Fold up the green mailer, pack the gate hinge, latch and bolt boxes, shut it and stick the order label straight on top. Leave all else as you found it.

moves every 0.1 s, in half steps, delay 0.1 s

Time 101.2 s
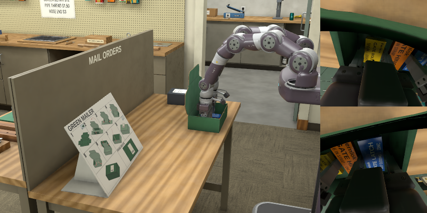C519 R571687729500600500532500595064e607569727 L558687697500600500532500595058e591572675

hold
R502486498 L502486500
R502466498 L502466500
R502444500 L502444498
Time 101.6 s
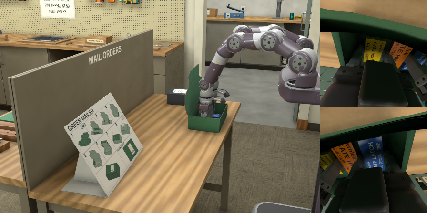C519 R570685729500600500532500595064e607569727 L558685697500600500532500595058e591571675

R504428499 L504430497
R504422499 L504422497
R502420500 L502420500
R500416500500500500500 L492430489504506501500
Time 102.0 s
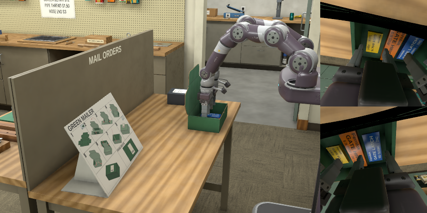C519 R571669729500600500532500595064e611556727 L558669697499600501532500595058e594559673

R498406502 L480446468517516504500
R494402499500500502500 L471456451525522505500
R487402494501500506500 L467458448525524507500
R483402490501500506500 L469460448525526507500
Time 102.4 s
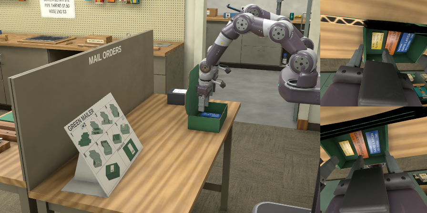C519 R569649729498600500532501595064e617542727 L553658690497599514544489589058e595548663

R480402488501500506500 L469460452525526507500
R478402487499500506500 L469458452527524506500
R474404487499500508500 L469458452527524506500
R470406488499500510500 L469456450525526509500
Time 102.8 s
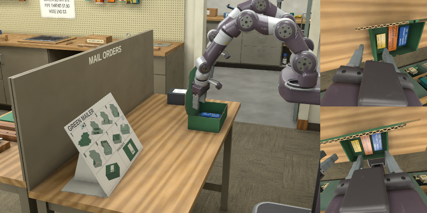C519 R564627726492600500532503595064e625531725 L545649678496594535560475576058e594543649

R466408490500502512500 L471458451525526509500
R451420496500502516500 L477466463521518505500
R430442505501500522500 L492486483508508503500
R437466510501500520500
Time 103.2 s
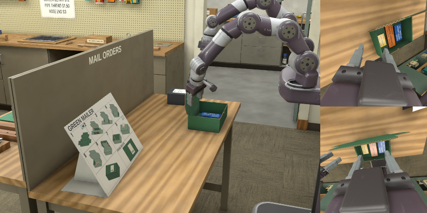C519 R554609724481598500532506594064e630526724 L540641669498587550572467561058e592543637

R469486508
hold
hold
hold
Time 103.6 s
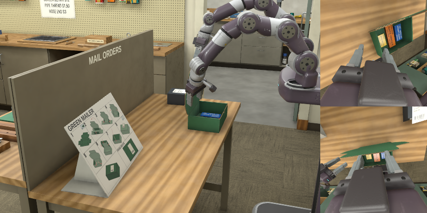C519 R548606725475597500532508594064e628527724 L540641669498587550573467560058e592543636

hold
hold
hold
L502498502
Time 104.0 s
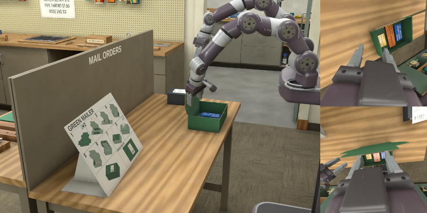C519 R547606725475597500532508594064e628527724 L540641669498587550573467560058e592543636

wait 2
R502498500500500500460 L502498502500500500460
R502498502500500500460 L502498502500500500460
R502498502498500500460 L502498502500500500460
R504498501498500500473 L502498500500500500473
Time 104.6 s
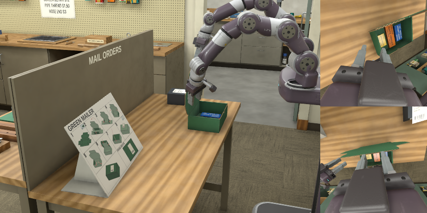C519 R547606725475597500532508594027e628528724 L540641669498587550573467560028e592544637

hold
hold
R502502500
R500512500
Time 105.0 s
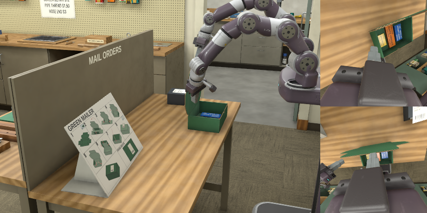C519 R548606725475597499532509594000e628527724 L540641669498587550573467560000e592544637

R498522502
R498522502
R504516501
R522508495 L504498501
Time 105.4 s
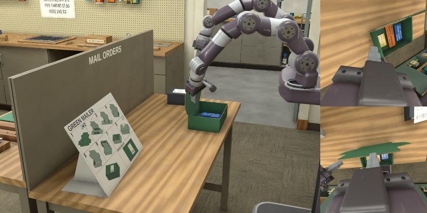C519 R547610725475597499532509594000e626529724 L539641669498587550573467560000e592544637

R539502487
R546502484
R547504486500500498500
R547512486499500494500
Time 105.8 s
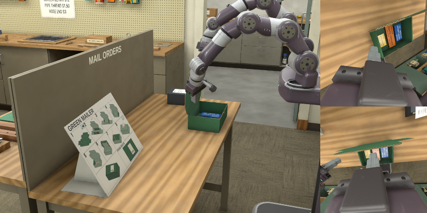C519 R553612723474597499532509594000e631525723 L540641669498587550573467560000e592544637

R547520486497498494500
R543534486497498492500
R537548489497500490500
R525560493497500490500
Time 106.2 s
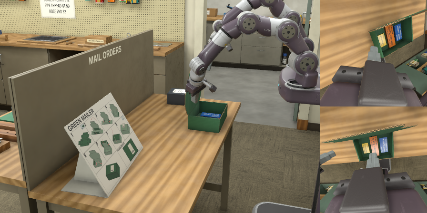C519 R563617720478598498531509595000e634523722 L540641669498587550573467560000e592544637

R514564496497500492500
R500562500497498492500
R489560506497498492500
R481552509497500492500
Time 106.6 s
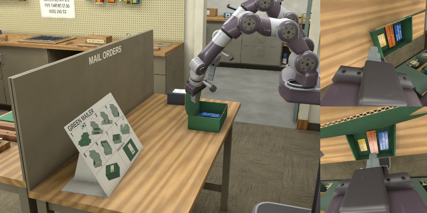C519 R566631719485599496531509595000e628529722 L540641669498587550573467560000e592544637

R477538511497500494500
R485520508
R501498504
R529464502501500506500
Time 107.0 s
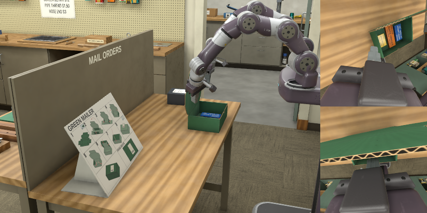C519 R561640721490599494532509594000e620538724 L540641669498587550573467560000e592544637

R552436509503500508500
R561432530503500508500
R555444553501500506500
R540462569497492508500
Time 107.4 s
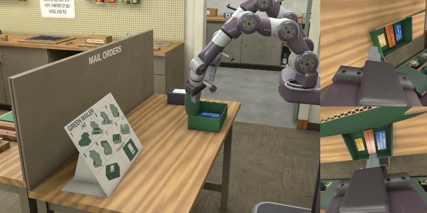C519 R570630724485599495531509595000e631527725 L540641669498587550573467560000e592544637

R523480580493482511500
R511494579489476511500
R499502571488474514500
R497508567488474516500
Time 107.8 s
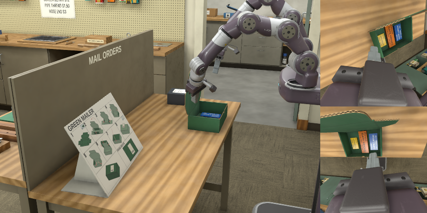C519 R575625740478597488519517597000e638522735 L540641669498587550573467560000e592544637

R497508567490474515500 L500496500
R499506567490472513500 L486492500
R497508565488472514500 L470490502
R484518565488474516500 L462490503
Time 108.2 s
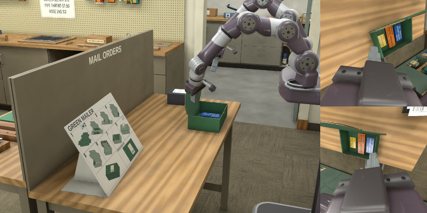C519 R573626755472592473497527596000e637528747 L538641669498587550573467560000e591544637

R472530560492478513500 L460488501
R453544543495488507500 L462488501
R443552524499496504500 L466490501
R463534507 L480494499
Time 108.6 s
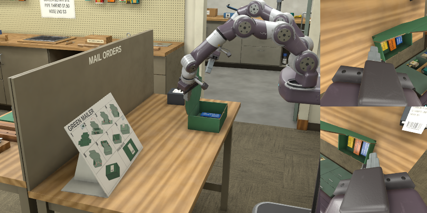C519 R566633768469587461480534592000e630541759 L529638670498587550573467560000e587548637

R488510500
R502498498
L506496499
hold
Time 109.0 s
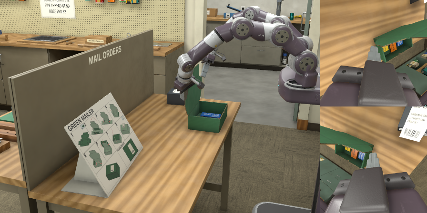C519 R561638769469587461479533592000e627547761 L526638670498587550573467560000e586549637

hold
R500500498
R500498498
hold
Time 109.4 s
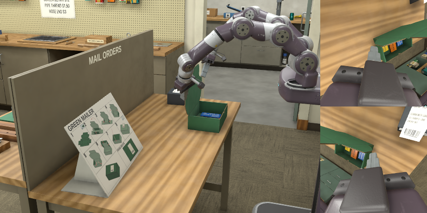C519 R561638769469587462479533592000e627547761 L526638670498587550573467560000e586550637

hold
hold
R507464479503508496500
R513428460509518493500
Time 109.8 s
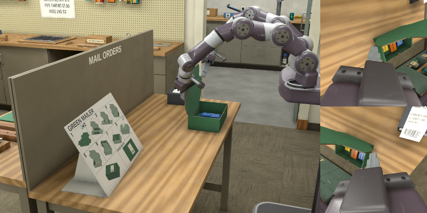C519 R561638769468587462479533592000e627547761 L527638670498587550573467560000e586549637

R515414446511520494500
R510418438509518495500
R503424435507516493500
R497430434507516493500
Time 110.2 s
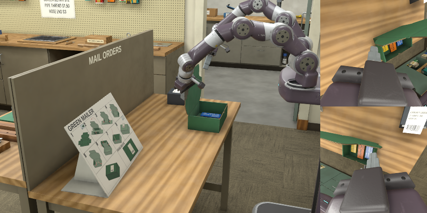C519 R563622758468591473494527596000e634530749 L527638670498587550573467560000e586549637

R489436429509520493500
R478446426509522493500
R464462424509524493500
R450480426511526490500
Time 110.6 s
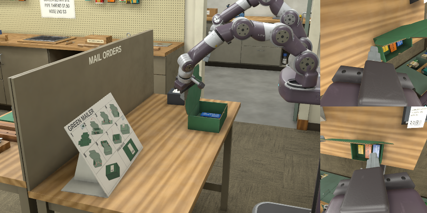C519 R561608743469594484509520598000e638522736 L527638670498587550573467560000e586550637

R440496431513526490500
R439506439511526492500
R463516463506516497500
R490526487
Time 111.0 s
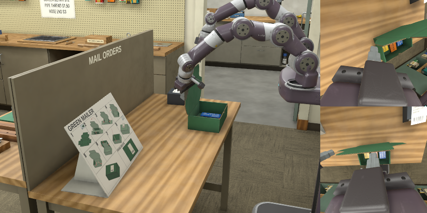C519 R548607727475597499529509595000e628528725 L526638670498587550573467560000e586550637

R504522501
R506516503
R504508501
hold
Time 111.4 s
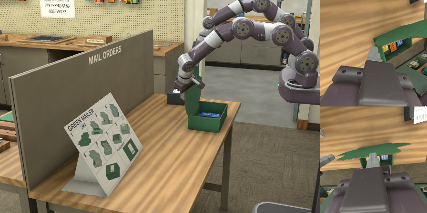C519 R547612726475597500531509595000e626530724 L527638670498587550573467560000e586549637

hold
R519504493
R535506487500500498500
R542508484
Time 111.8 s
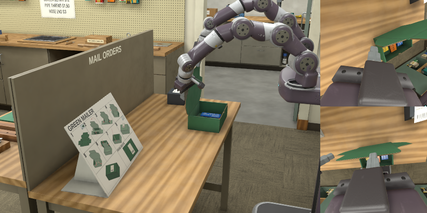C519 R549612725474597500531508595000e627529724 L526638670498587550573467560000e586550637

R544510482
R548514482497500496500
R550522481497498494500
R548540482495498491500
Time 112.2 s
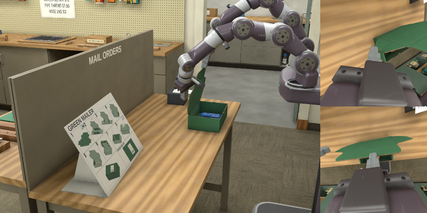C519 R559613722475597500531508595000e633524723 L527638670498587550573467560000e586550637

R540560483494500489500
R529580488496500486500
R511582494496498488500
R500576498495498491500
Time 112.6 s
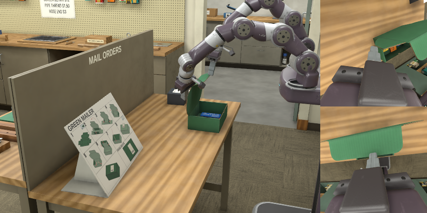C519 R566625719483598498531508595000e632525722 L527638670498587550573467560000e586550637

R490566501495500493500
R483556506497500492500
R477544509497500494500
R485526506497500496500
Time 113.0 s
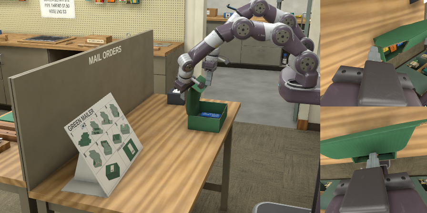C519 R562639720490599495531508595000e621537723 L527638670498587550573467560000e586550637

R501504504
R527468504501500504500
R550438512503500508500
R559432531503500508500
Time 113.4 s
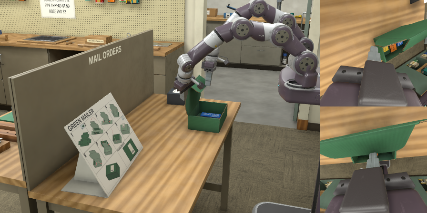C519 R565636721488599495531509595000e623535724 L526638670498587550573467560000e586550637

R555442553501498506500
R542462571497492508500
R525480579493484511500
R510494577489478511500
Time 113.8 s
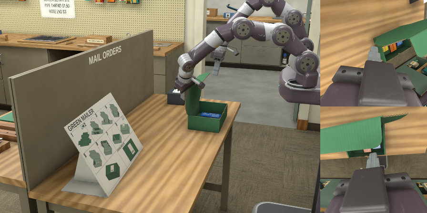C519 R574625733481598493526512596000e636523728 L527638670498587550573467560000e586550637

R502502572488474514500
R497506569488474514500
R497506567488472516500
R499508567488472516500
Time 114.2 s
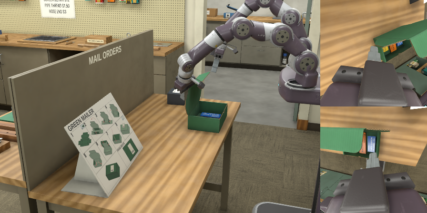C519 R574626749474594479505523597000e638525740 L527638670498587550573467560000e586550637

R497508565488474514500
R484518565490474513500
R472530560492478513500
R453546545495486509500
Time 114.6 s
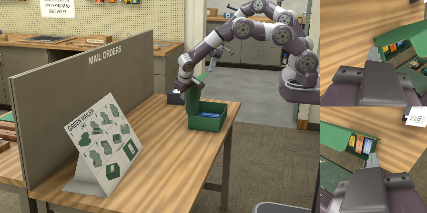C519 R571629764470589464483532593000e635534754 L527638670498587550573467560000e586550637

R443552524
R463536507
R488510500
hold
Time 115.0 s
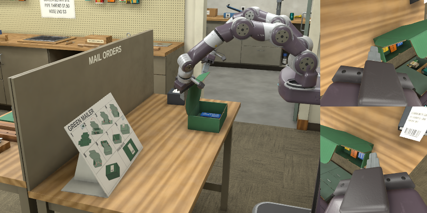C519 R561638769470587461478533592000e627548761 L526638670498587550573467560000e586549637

hold
hold
Re491498505
hold
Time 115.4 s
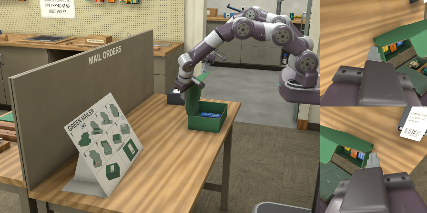C519 R561638769469587462479533592000e627547760 L527638670498587550573467560000e586549637

hold
R485506496 L490506513
R468516490 L481516527
R473518481 L490516530
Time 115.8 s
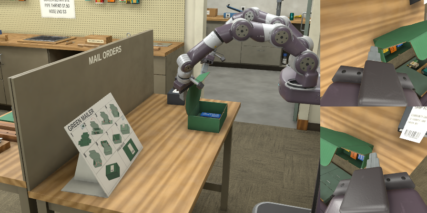C519 R559639768470587462479533592000e626549760 L525639672498587550573467560000e585551638

R490512473 L507510525
R515502476e499482492 L528502510e503502508
R534498481e500486498 L540498495e514478500
R542500482498502500500 L545500490500498500500
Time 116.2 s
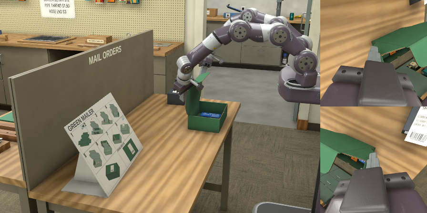C519 R558642764470587462479533592000e624549758 L527642676498587550573467560000e585553640

R541502476498504498500 L545502492500496498500
R536502469495512495500 L548502500499488492500
R535502459490522489500 L554502509500478486500
R530502454488528487500 L553502517502472482500
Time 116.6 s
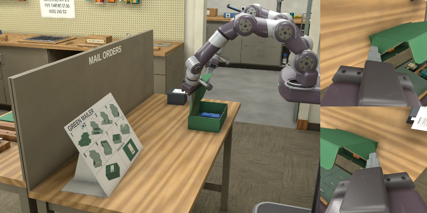C519 R567642759469587462486535593000e627544757 L537642675497587549567465566000e589546640

R524502452488530487500 L545502520502470482500
R514502454486530486500 L540502525502470482500
R508502457486530486500 L536502527502470482500
R503502459488530487500 L528502531502470482500
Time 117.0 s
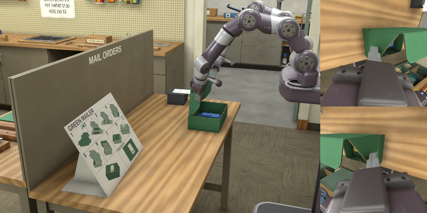C519 R571643749469587462511543589000e629539752 L546643680498587549545457578000e594542642

R498500458488530487500 L525500533502470482500
R492498459488530487500 L519498536500470482500
R487498461488530487500 L513498537500470482500
R483496464488530487500 L509496537502472484500
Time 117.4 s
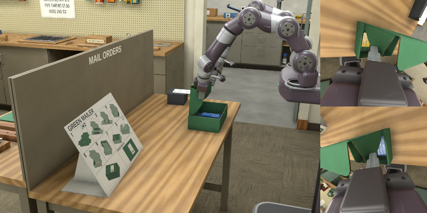C519 R570643740469587462536548580000e628538747 L550643687498587549519452586000e596540647

R483498466488528487500 L509498537502474486500
R489498477493516493500 L505498524501484490500
R501498496498506498500 L504498503501492496500
R523494519496512497500 L504494471501488494500
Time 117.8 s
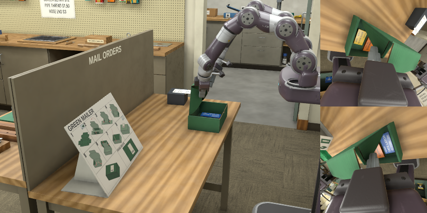C519 R567643735470587462553549570000e626538743 L551643694498587549500451587000e596540651

R540492541491522491500 L505492443500478488500
R536492558488526487500 L493490432502474484500
R523490568490528487500 L477490434502472484500
R499490567492528487500 L457492449498472484500
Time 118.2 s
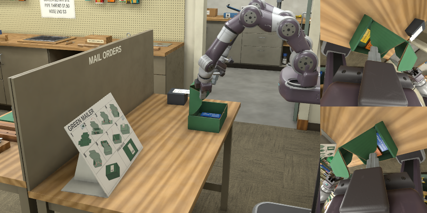C519 R573642745469587461567549556000e629536749 L550642682498587550481451585000e596538645

R478492559494528487500 L443490467494472487500
R459486538504524483500 L445486497487476490500
R447480513513518480500 L453482522477482493500
R445478497517516480500 L458478534473486496500
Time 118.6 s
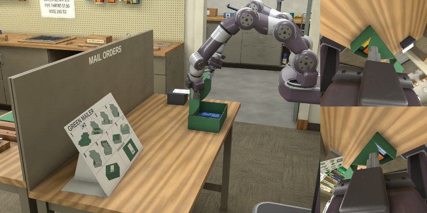C519 R566639755473590467582540542000e628539753 L539639678498590543460460582000e591540642

R449478495517514480500 L462478535473486496500
R469484496513508488500 L479486521484490498500
R492494499506504497500 L495494507
L502496500500500500500
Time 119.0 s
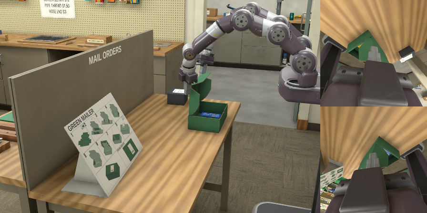C519 R557636755482596478589525539000e622541747 L532636683498596528452474584000e589543651

L504496499500500500500
hold
hold
hold
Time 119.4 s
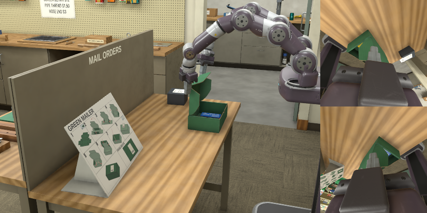C519 R558636755482596479589525538000e622541747 L532636684498596528452474584000e589543651

L502498498
R504498499
hold
hold
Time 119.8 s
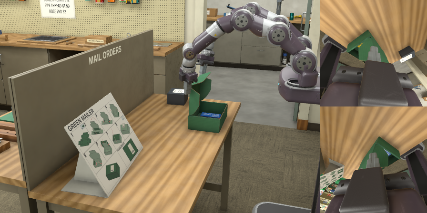C519 R558636755482596479589526538000e622541747 L532636683498596528452474584000e589543651

hold
R504498497500500500540 L502498500500500500540
R503498496500500500540 L504500499500500500540
R501498496500498500540 L504500499500500502540
R502496498500498502540 L504498499500502502540
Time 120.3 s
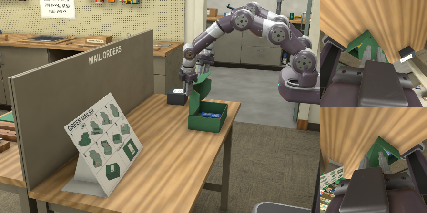C519 R558636754482596479589525538040e622541747 L532636683498596528452474584034e589543651

R504496497500500502530 L504498501500502500540
R505498495 L506500503500500500514
R510504483 L517502508
R514506470 L530506514
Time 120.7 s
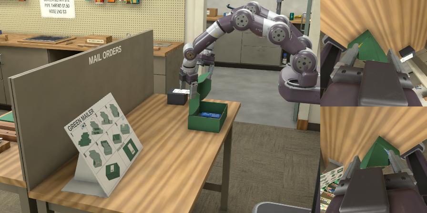C519 R558636754481596479588526539086e622540746 L533636684498596528453474584087e590542651

R511506462500498500500 L535506522
R507504459 L530504526502502500500
R503504459498498502500 L526506531502502502500
R501504460 L524504531502502502500
